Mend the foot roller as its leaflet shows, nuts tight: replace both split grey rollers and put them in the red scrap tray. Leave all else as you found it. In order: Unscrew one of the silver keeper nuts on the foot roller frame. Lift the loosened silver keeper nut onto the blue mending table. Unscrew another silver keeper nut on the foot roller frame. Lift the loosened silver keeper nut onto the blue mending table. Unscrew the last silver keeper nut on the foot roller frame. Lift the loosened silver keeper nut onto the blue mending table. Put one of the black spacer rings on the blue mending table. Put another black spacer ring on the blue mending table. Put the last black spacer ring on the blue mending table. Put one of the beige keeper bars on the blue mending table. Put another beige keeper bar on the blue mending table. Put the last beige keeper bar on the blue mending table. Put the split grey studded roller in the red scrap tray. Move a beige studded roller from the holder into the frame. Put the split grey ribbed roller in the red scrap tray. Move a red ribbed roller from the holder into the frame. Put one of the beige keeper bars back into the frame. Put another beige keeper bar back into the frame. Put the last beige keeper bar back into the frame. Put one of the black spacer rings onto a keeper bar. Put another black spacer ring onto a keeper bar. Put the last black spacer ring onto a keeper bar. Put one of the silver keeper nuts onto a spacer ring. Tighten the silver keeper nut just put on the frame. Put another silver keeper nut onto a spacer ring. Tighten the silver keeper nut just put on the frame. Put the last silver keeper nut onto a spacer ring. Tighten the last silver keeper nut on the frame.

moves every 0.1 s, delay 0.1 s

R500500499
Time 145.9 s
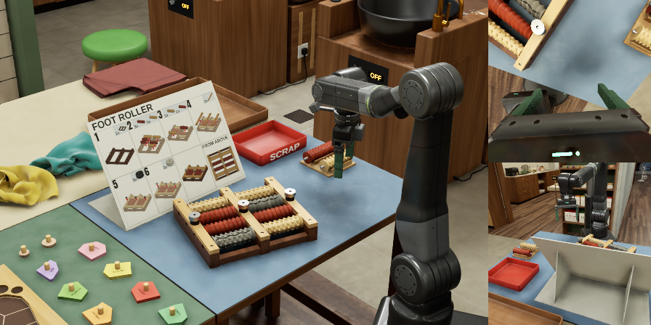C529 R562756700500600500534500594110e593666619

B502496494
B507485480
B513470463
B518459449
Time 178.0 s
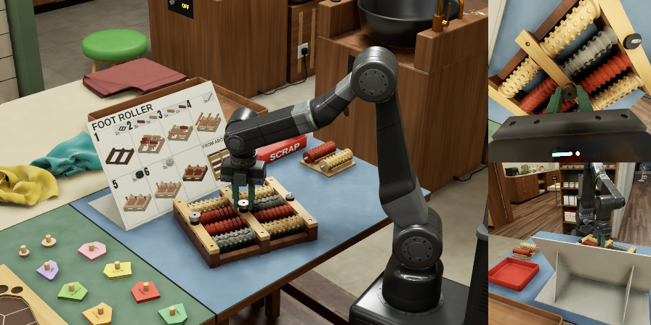C529 R497776683500600500600500503027e570670651

R501499499500446500500
R501499500500446500500
R501499500500445500500
R501499500500445500500
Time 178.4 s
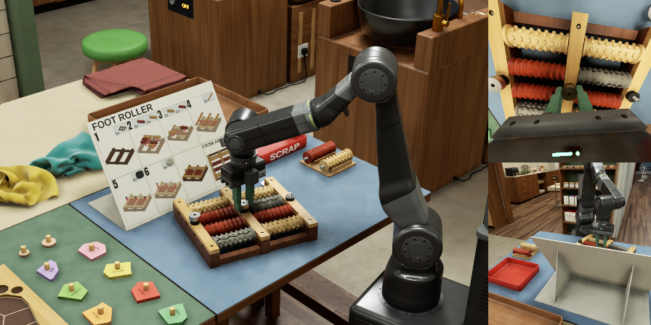C529 R497776683500600500565500576027e570670651

R501499500500446500500
R501499500500446500500
R501499500500445500500
R501499500500445500500
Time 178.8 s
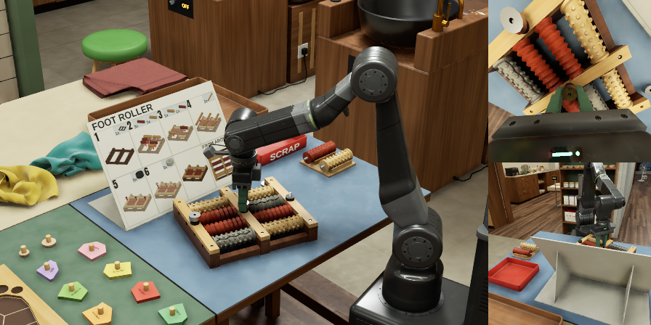C529 R497776683500600500487500599027e570670651

R501499500500446500500
R501499500500446500500
R501499500500445500500
R501499500500445500500
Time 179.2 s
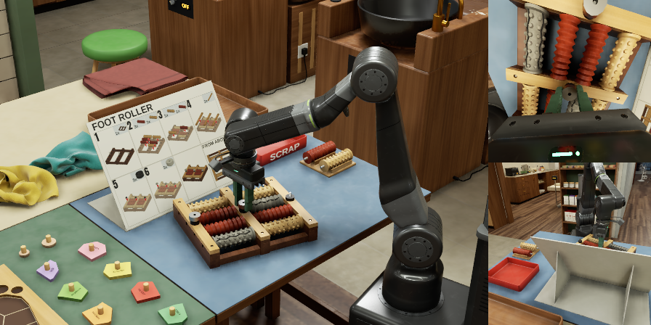C529 R497776683500600500417500557027e570670651

R501499500500446500500
R501499500500446500500
R501499500500445500500
R501499500500445500500
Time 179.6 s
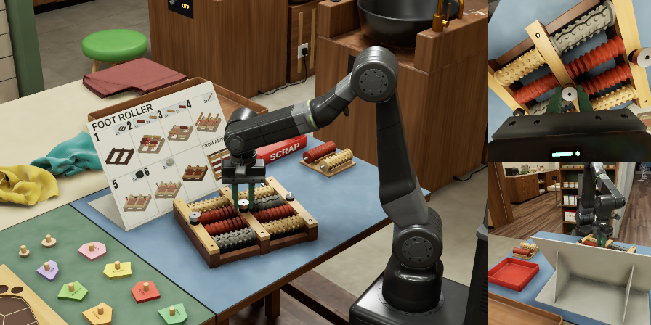C529 R497776683500600500403500476027e570670651

R501499500500446500500
R501499500500446500500
R501499500500449500510
R501499500500468500500
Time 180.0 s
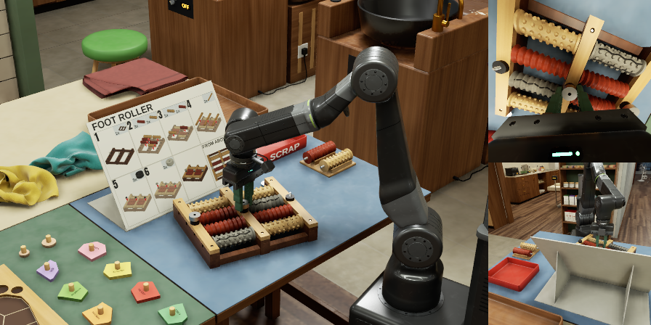C529 R497776683500600500450500413027e570670651

hold
hold
R501499500500504500500
R501500500500523500500
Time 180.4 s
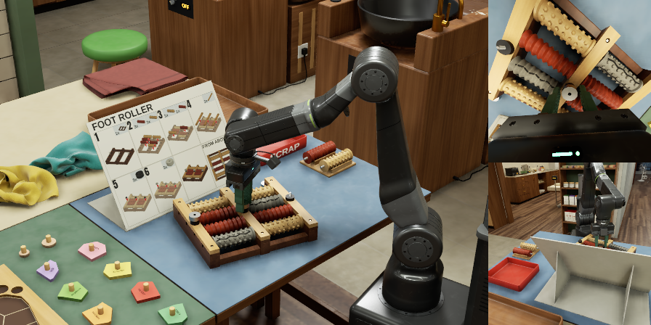C529 R497776683500600500457500410037e570670651

R501500500500544500500
R500500500500554500500
R500499500500555500500
R501499500500555500500
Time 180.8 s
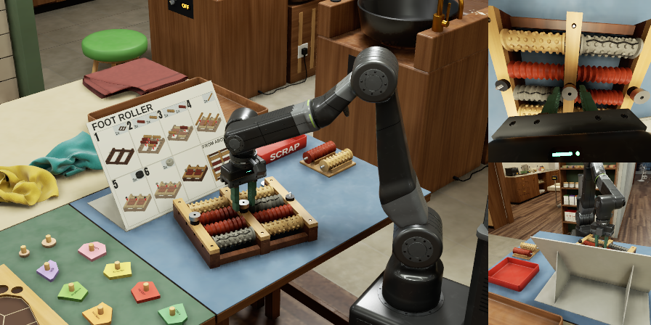C529 R497776683500600500407500464037e570670651

R501499500500555500500
R501500500500555500500
R501500500500555500500
R501499500500555500500
